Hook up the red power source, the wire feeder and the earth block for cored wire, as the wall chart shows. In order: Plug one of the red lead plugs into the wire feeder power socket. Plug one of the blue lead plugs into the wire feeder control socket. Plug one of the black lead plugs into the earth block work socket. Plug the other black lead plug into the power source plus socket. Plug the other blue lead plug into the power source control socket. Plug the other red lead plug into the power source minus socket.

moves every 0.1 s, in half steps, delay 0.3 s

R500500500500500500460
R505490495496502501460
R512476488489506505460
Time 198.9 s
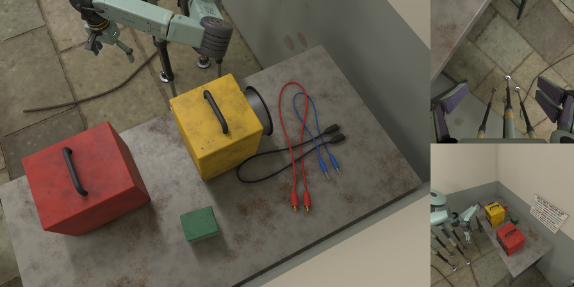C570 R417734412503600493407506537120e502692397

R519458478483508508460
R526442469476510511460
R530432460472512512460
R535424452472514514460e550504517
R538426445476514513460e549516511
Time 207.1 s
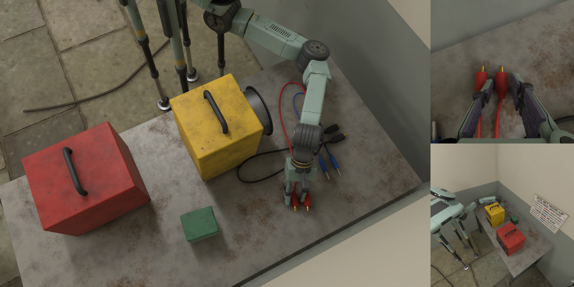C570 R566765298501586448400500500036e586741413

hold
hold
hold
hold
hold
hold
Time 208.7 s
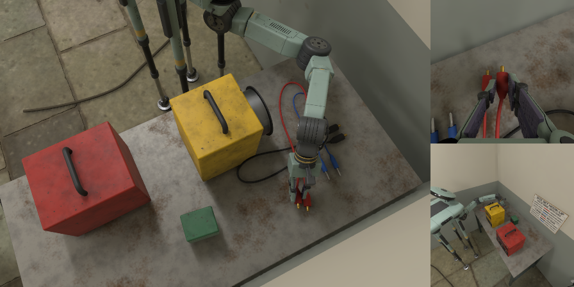C570 R567752299501586448400500498022e585733412

R542430548500464502500
R539440550502464498500
R537450550506464497500
R536460549506464497500
R534466547506468497500
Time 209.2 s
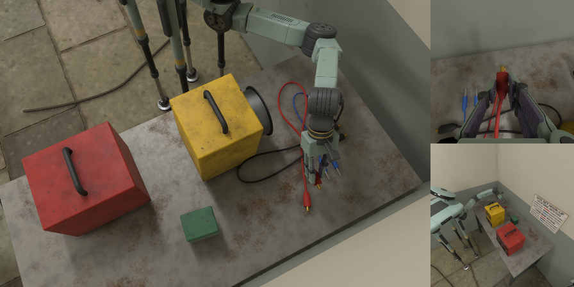C570 R576729310512586450404497471022e587721418

R528472542507472495500
R522480533506476497500
R517484525506482497500
R508492513504490499500
hold
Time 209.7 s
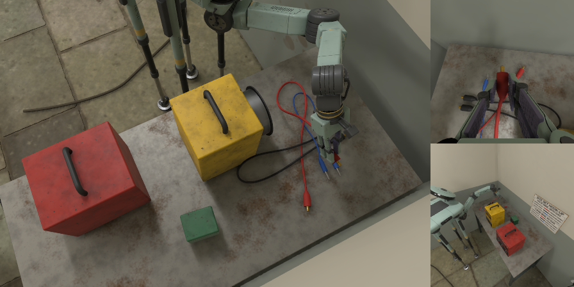C570 R585719322528587460417501444022e587710423

R500500500
hold
B499500500
B494503500
B483508500
B471513500
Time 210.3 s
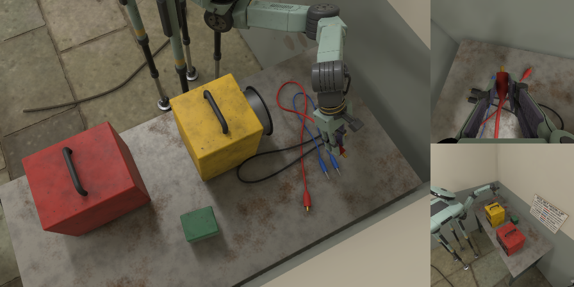C570 R588717326533588465423504437022e586708423

B460518500
B452522500
B445525500
B442526500
B440526500
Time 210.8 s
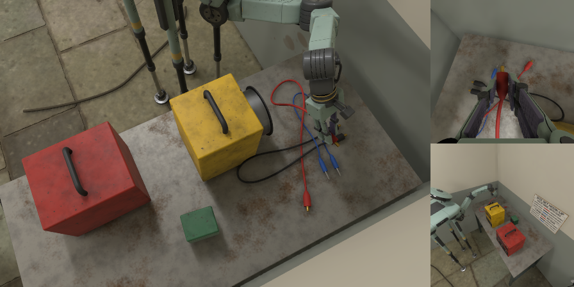C570 R582717336533588465423504437022e581708434

B442525500
B449523500
B456520500
B465516500
R500502498 B476511500
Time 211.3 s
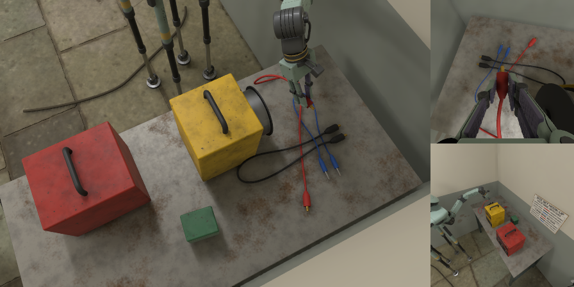C570 R567716366533588465423504437022e566708464

B488505500
hold
hold
hold
hold
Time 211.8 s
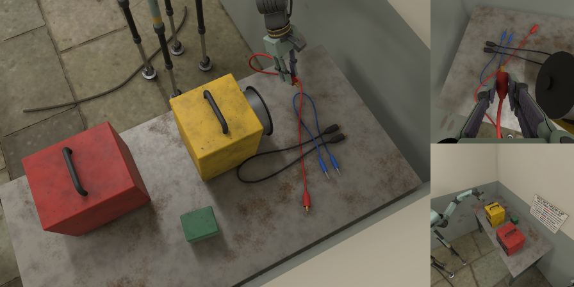C570 R559716382533588465423504437022e558708480

hold
hold
R482506512500496500500
R462510527498490502500e507490523
R442518540496484501500e507480533
R429522549496480501500
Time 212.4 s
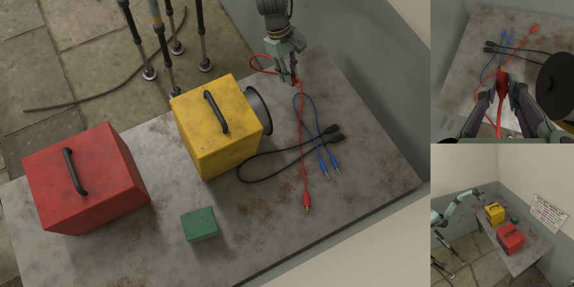C570 R559717382533588465423504437022e558708479

R416530553496480501500
R412532552498484502500e499476522
R411540546500494502500e498476518
R408546536500506502500
R408554523500516502500
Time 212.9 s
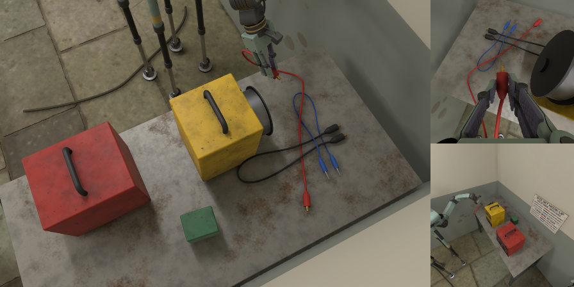C570 R543722392537586466432501427022e559705486

R407558515500524500500
R409562503500530500500
R410564492500530500500
R421564473502528500500
R431560460502524500500
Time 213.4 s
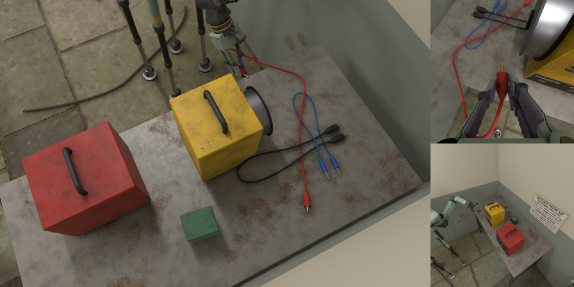C570 R522733400536586463429499430022e559704486

R446552456500518502500
R459540460498514502500
R472528470500512502500
R483518479500508500500
R491508491
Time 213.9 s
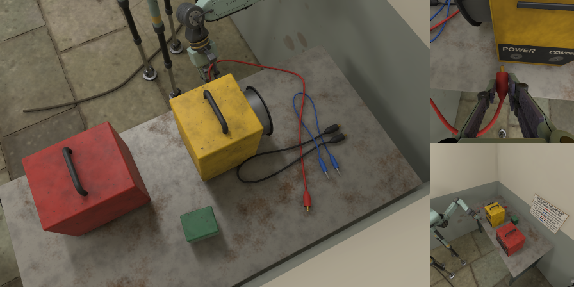C570 R499751393526586456413501450022e555710474

R498502498
hold
hold
hold
hold
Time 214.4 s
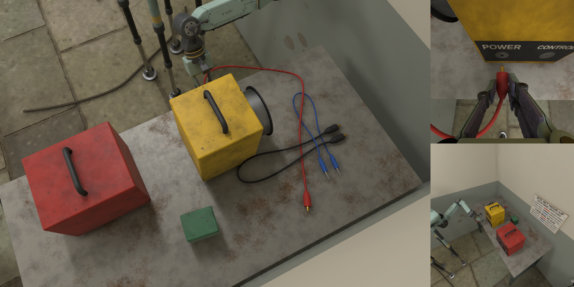C570 R495755388523586454410500456022e554712470

R500498498
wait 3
R502500498
R505500495
R505500491498500500500
R505500491e502510498
R505500491498502500500
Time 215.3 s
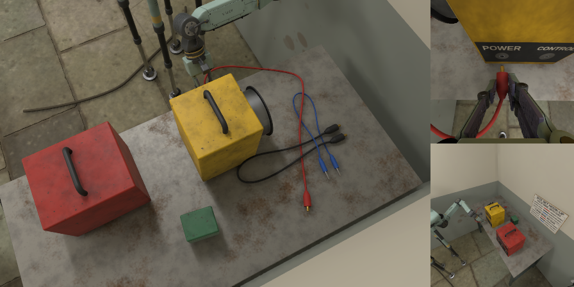C570 R495755388523586454410500456022e553712469

R506500489
R508500489498502498500
R506500489
R505500491
R505498491
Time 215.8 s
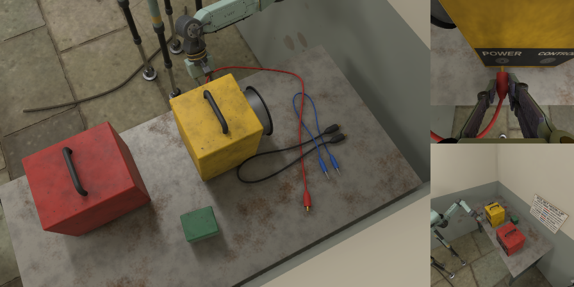C570 R497755385523585453410500456022e554714469

R505498491
R504500488
R506500489
R506498487
R506498487
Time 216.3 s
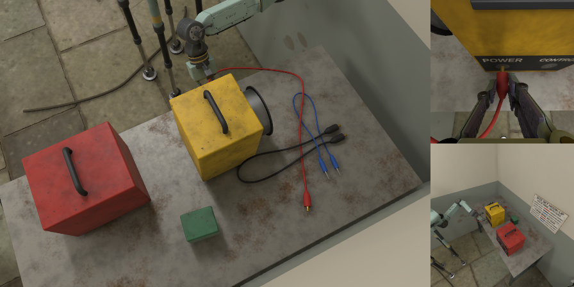C570 R498755383523585452410500457022e554714469

R506498487
R508498487
R508498483
R509498481
R511498479
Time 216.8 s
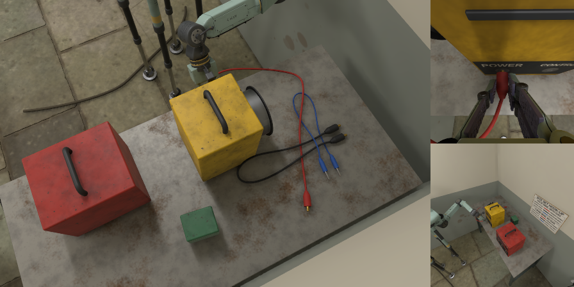C570 R499755381523585453410501457022e553714468

R511498479
R512498475494500499500
R500502498498500500500
R500500498496500499500
hold
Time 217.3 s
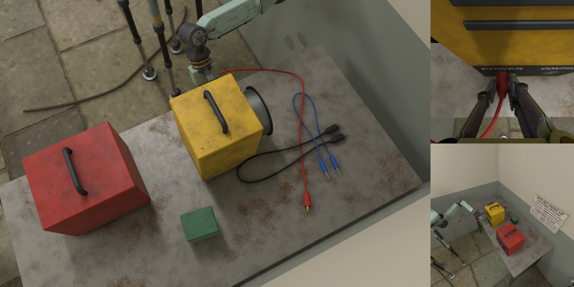C570 R500755379522586454410501457022e553714467

hold
hold
hold
R500498502494500499500
R499498504
R497498506
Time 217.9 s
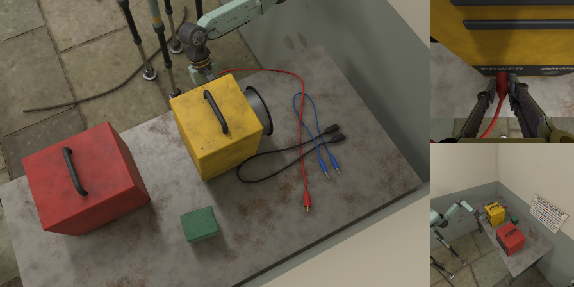C570 R500755379523586454410500457022e553714467

hold
hold
R500498500
hold
hold
hold
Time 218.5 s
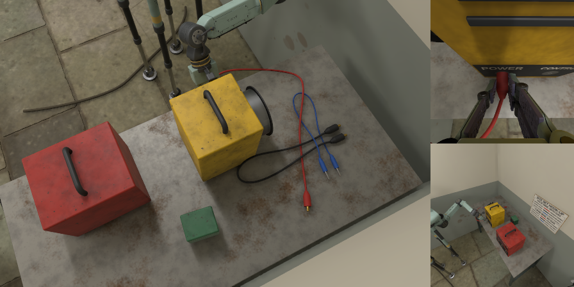C570 R500755380523584452410500457022e553715468

R500500502500500500513
hold
hold
R500500500
hold
hold
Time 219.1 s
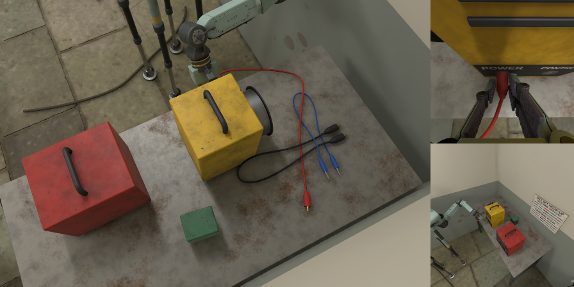C570 R500755380523585452410500457029e553715468

R497492506
R492474517
R494454531500498500500
R510436542502492498500
R536432549504486501500
R566442548506478501500
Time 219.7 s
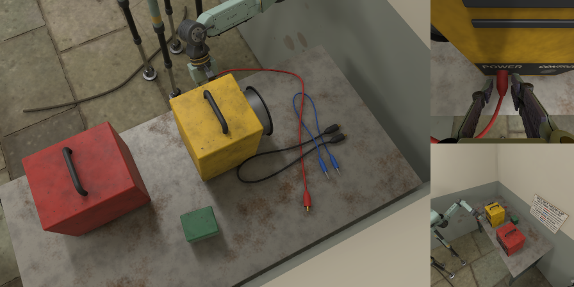C570 R499753381523585452410499457035e553713469

R589454545506470501500
R601458542508466501500
R604464535508470503500e519492549
R610468521506474503500e520500547
R609476503502482502500e515502538
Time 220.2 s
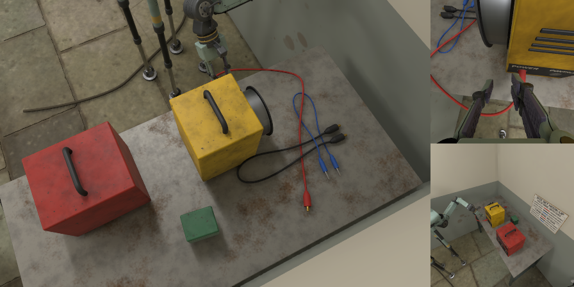C570 R511738393529586458418501443035e557705480

R606482478498494500500e513510526
R599488453496508499500
R591498430492518499500
R578506418490526499500
R573512413488530498500
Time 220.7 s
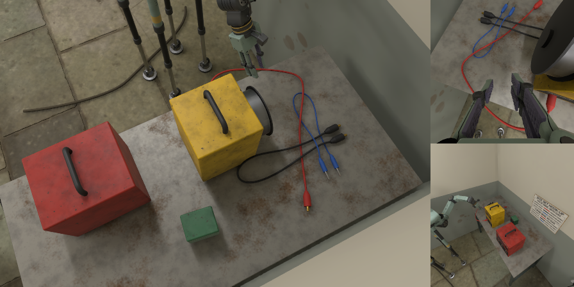C570 R538730397534588467429500429035e561705491

R574516415488530500500
R579528424488528502500
R582540433489526505500
R586552445491524507500
R584558459493522509500
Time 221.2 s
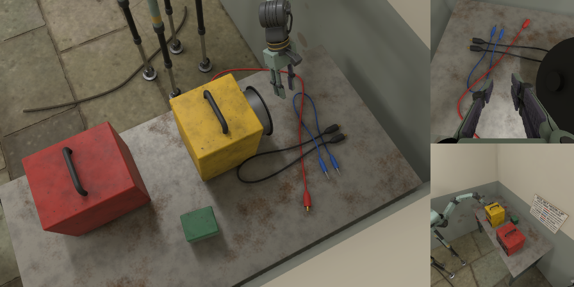C570 R560731376524586454416495447035e562713486

R577556470495518507500
R566552477495514505500
R551542481497510506500
R536530487497506504500
hold
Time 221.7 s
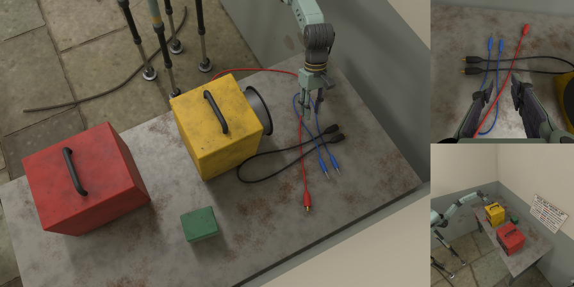C570 R581743364509584446408487464035e562725480

R504504499
R500500500
R500500500500500500500
hold
hold
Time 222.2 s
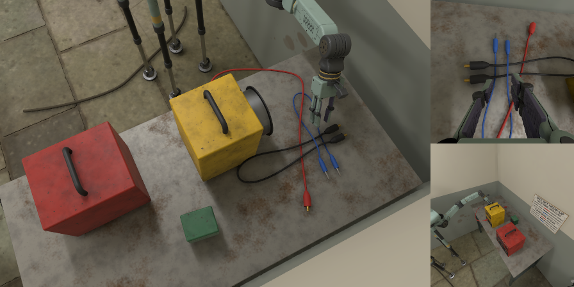C570 R591751361502583444406483471035e560728476

hold
hold
B504496500
B513487500
B524478499
B531471499
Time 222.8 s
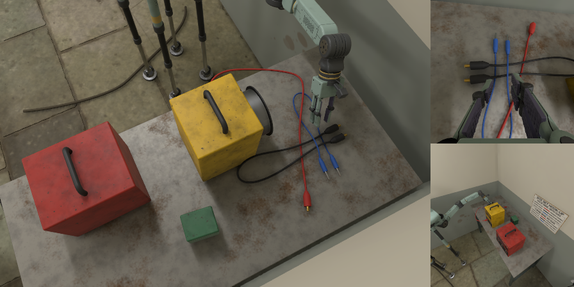C570 R591751361502583444406483471035e560728476

R500504498 B535467499
B534467500
B528473500
B519482500
B509492499
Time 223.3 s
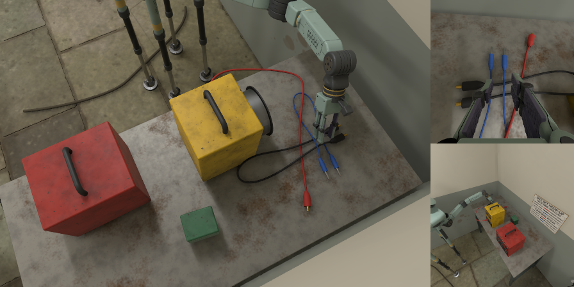C570 R592751344502583444406483471035e563728459

hold
hold
hold
hold
hold
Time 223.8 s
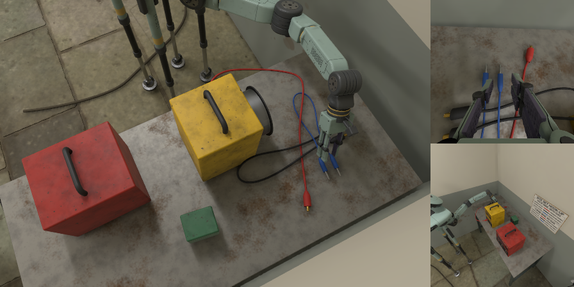C570 R593751331502583444406483471035e564728446

hold
R501512492502500500494
R504528484
R503546478504500501500
R501554480504500501500
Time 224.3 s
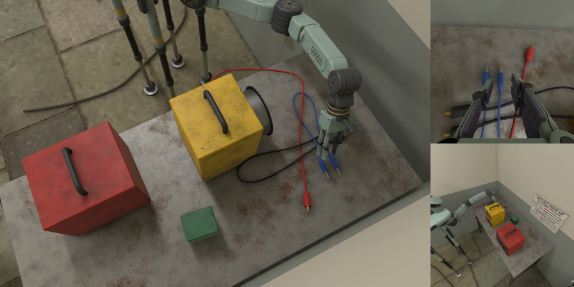C570 R593751332502583444406483471035e564728447

R496550487
R497542495
R498528500
R498516500
hold
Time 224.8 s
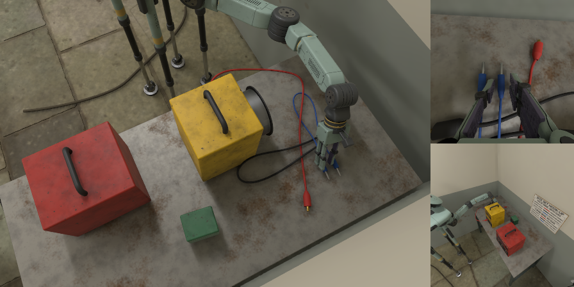C570 R594763327501585447406483471029e561732442

hold
R498502500500500500470
hold
hold
hold
hold
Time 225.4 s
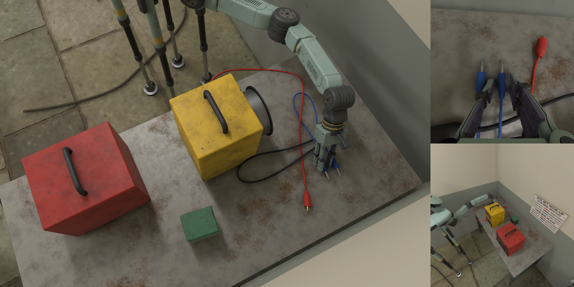C570 R593766327501584446406483471029e562734443

R504504501
hold
hold
R504500501
R506482501
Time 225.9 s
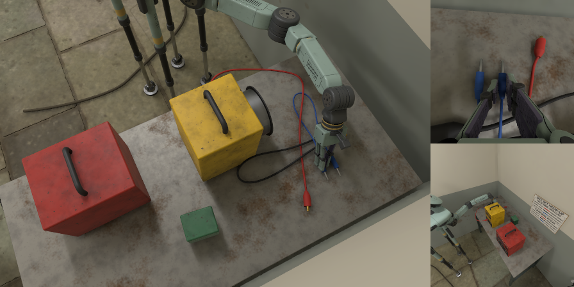C570 R593766327501584446406483471015e562734443

R508456503
R503428510502498500500
R497414522502492498500
R483412538505482497500
R464420556507474495500
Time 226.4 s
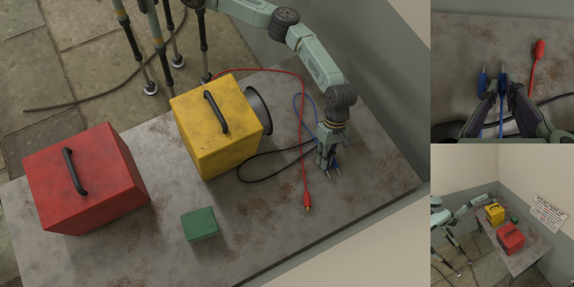C570 R594761327501584446406483471014e562732442

R453430564509470495500
R448436569508470497500
R446440571510468497500e506456543
R443442575510468497500
R439448574510470497500
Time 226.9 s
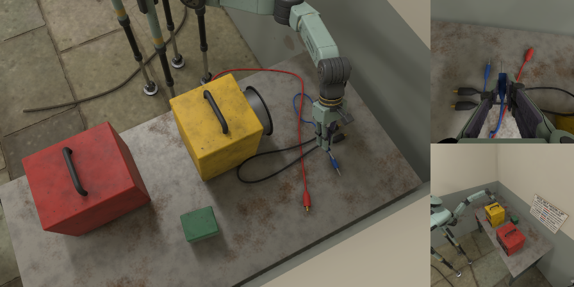C570 R587740339514586451412488454014e565719452

R437454576510472499500
R430462579508476499500
R430470579506480499500
R428476581506482499500
R426482579506486501500e498476532
